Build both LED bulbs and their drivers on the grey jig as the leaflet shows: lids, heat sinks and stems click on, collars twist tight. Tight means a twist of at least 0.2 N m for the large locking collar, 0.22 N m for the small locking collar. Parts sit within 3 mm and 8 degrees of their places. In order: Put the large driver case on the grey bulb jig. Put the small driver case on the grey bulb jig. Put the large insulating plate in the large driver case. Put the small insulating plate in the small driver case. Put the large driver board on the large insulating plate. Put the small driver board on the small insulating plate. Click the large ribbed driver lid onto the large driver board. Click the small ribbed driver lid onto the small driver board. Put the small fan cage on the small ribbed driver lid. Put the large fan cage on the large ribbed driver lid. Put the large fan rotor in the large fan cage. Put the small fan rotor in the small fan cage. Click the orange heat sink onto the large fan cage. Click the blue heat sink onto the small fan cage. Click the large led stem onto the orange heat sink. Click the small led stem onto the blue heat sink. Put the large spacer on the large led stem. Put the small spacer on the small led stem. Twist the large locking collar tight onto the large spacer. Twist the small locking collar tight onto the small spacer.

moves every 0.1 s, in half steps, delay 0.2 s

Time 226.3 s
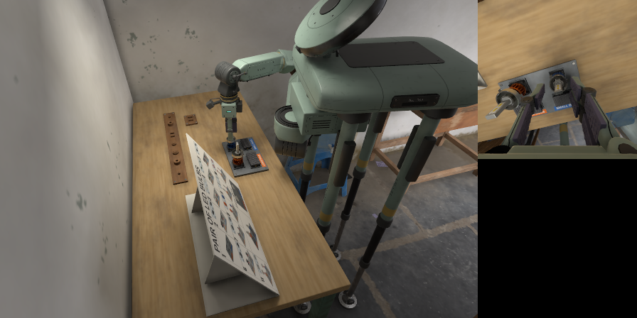C540 R490668489500600500503500600045e563622540

R500408500500500498540e464486500
R500436500500500498540e466494502
R500456500500500500540e476496500
R500480500502500500540
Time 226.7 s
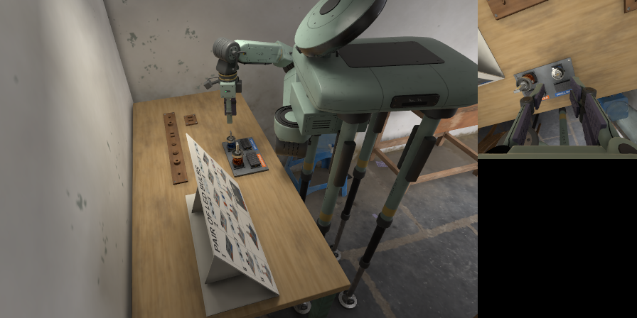C540 R490646489500600500503500600049e557620540

R500498500502500500540
R500506500500500498540
R500508500498500500540
R500506500500500500534
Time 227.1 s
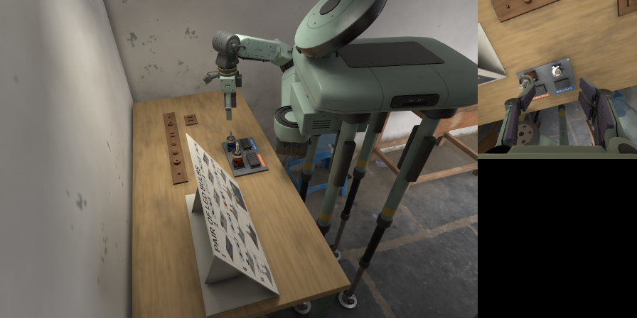C540 R490643489500600500503500600077e554619540

hold
R500502500
hold
hold
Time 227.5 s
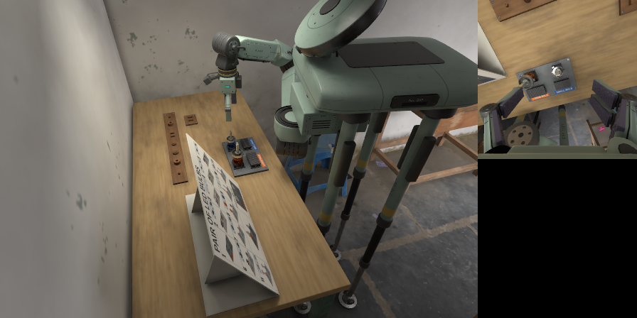C540 R490644489500600500503500600116e554620540

hold
hold
hold
hold
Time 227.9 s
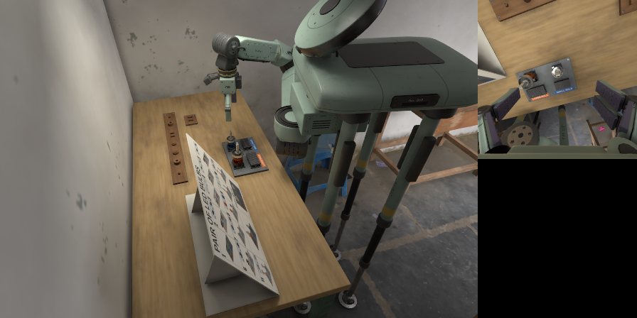C540 R490644489500600500503500600120e554620540

hold
hold
hold
hold
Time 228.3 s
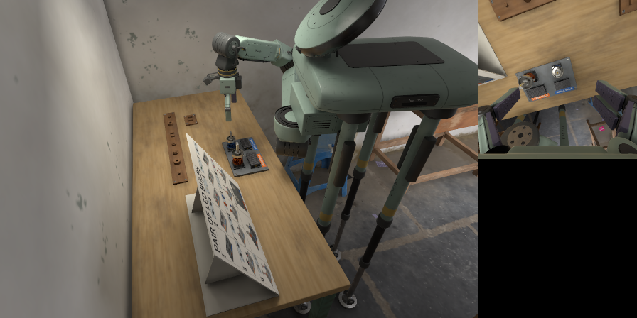C540 R490644489500600500503500600120e554620540

done
